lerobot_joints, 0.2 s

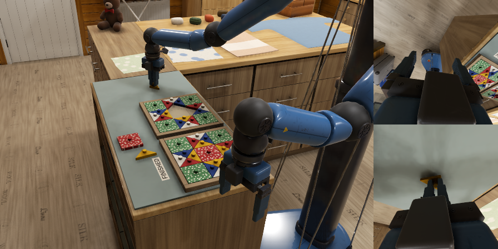R joints 69 43 42 0 -85 -95, 288 -765 914, 0 1 -100, 43 -90 -1, 13. L joints -10 39 76 0 -114 10, 632 118 1052, 0 0 -100, 0 -100 0, 94. Torso joints 776. Base. Camera 1080 471 1610, -53 -66 -54, -78 62 2
{"right_j1.pos": 69.3, "right_j2.pos": 43.2, "right_j3.pos": 41.9, "right_j4.pos": 0.1, "right_j5.pos": -85.5, "right_j6.pos": -94.9, "right_grip.pos": 13, "left_j1.pos": -10.1, "left_j2.pos": 38.6, "left_j3.pos": 75.5, "left_j4.pos": -0.1, "left_j5.pos": -114.1, "left_j6.pos": 10.0, "left_grip.pos": 100, "t1.pos": 776.1, "forward.pos": 0.0, "left.pos": 0.0, "turn_left.pos": 0.0}

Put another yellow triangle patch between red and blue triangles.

{"right_j1.pos": 69.3, "right_j2.pos": 43.2, "right_j3.pos": 42.1, "right_j4.pos": 0.1, "right_j5.pos": -85.6, "right_j6.pos": -94.9, "right_grip.pos": 0, "left_j1.pos": -10.1, "left_j2.pos": 38.6, "left_j3.pos": 75.5, "left_j4.pos": -0.1, "left_j5.pos": -114.1, "left_j6.pos": 10.0, "left_grip.pos": 100, "t1.pos": 776.1, "forward.pos": 0.0, "left.pos": 0.0, "turn_left.pos": 0.0}
